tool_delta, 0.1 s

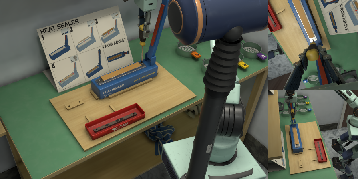R 57 786 1268, 0 100 0, -43 0 90, 31. Camera 1806, 1 66 75, 100 -2 0

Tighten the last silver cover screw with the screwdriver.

R502500504500500560469
